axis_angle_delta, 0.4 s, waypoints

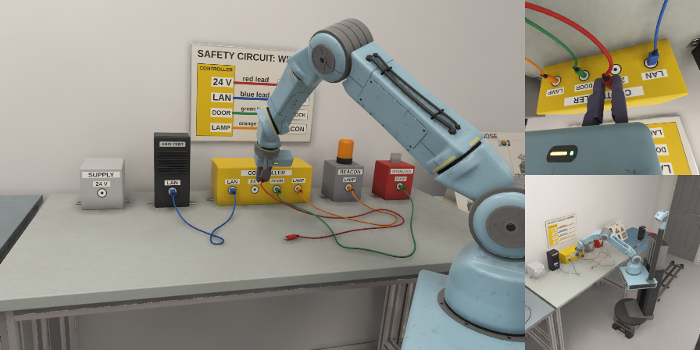R 646 -291 925, 29 -33 -90, 76 65 1, 11. Base. Camera 162 744 1230, 41 -88 -25, -90 -43 6

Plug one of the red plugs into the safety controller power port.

position: 1.2 -0.7 -4.2; rotation: -0.84 0.51 -0.21 0.2; gripper: 0.0
base: 0.0 0.0 0.0
